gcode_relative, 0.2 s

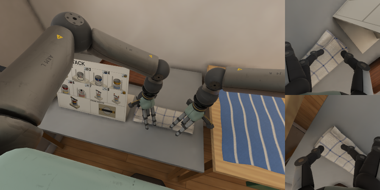R 484 -144 57, 1 1 -100, -70 71 -1, 45, tips 0 -32 145, 23 102 129, 0 31 147, -23 101 131. L 492 112 59, 0 22 -98, 75 64 14, 45, tips 0 32 145, 23 -103 129, 0 -31 147, -23 -102 129. Base. Camera 129 17 687, 59 14 -80, 24 -97 0

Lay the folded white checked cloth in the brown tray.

T1 G91 G1 X4.7 Y5.0 Z-1.2 A0.3 B0.1 C-16.5 S46.1
T2 G91 G1 X4.2 Y-2.0 Z-1.3 A-6.3 B-1.3 C16.7 S45.9
